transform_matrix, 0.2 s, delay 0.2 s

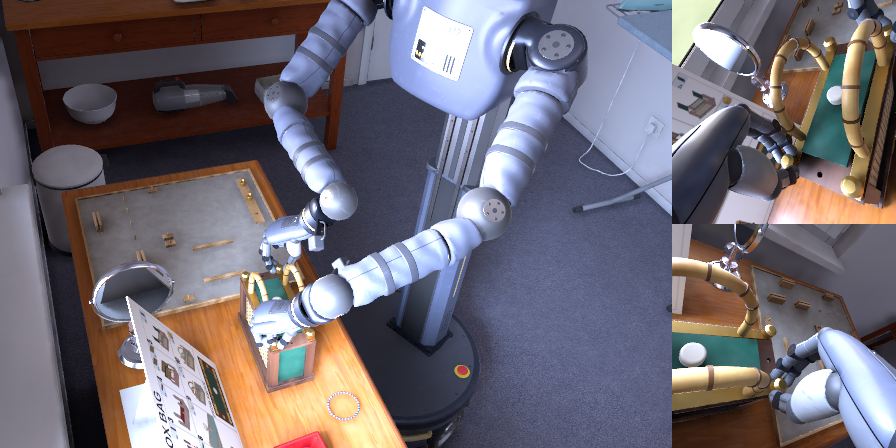R 506 -39 147, 0 0 -100, 51 -86 0, 9, tips 15 35 124, 24 59 126, 7 59 125, -10 42 56, -22 42 51. L 650 98 147, 0 0 -100, -36 93 0, 9, tips 16 -35 124, 24 -59 125, 7 -59 126, -10 -41 57, -22 -42 52. Base. Camera 1247 684 1202, -58 -46 -67, -68 73 9
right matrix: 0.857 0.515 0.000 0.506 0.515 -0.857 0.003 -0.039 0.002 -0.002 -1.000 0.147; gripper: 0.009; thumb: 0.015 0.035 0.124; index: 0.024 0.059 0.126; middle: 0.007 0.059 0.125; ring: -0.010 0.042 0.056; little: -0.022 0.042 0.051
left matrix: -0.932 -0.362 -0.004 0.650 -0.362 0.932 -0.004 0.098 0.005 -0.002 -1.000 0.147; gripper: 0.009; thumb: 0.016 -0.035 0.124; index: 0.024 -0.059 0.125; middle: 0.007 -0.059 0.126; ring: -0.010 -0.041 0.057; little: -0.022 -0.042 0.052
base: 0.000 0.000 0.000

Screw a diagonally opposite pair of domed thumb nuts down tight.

right matrix: 0.875 0.484 0.002 0.505 0.484 -0.875 0.001 -0.039 0.002 0.000 -1.000 0.148; gripper: 0.000; thumb: 0.016 0.047 0.120; index: 0.023 0.053 0.124; middle: 0.006 0.054 0.123; ring: -0.011 0.044 0.055
left matrix: -0.938 -0.348 -0.002 0.650 -0.348 0.938 -0.001 0.098 0.002 0.000 -1.000 0.148; gripper: 0.000; thumb: 0.014 -0.045 0.121; index: 0.023 -0.054 0.124; middle: 0.006 -0.054 0.123; ring: -0.010 -0.043 0.056; little: -0.021 -0.042 0.052
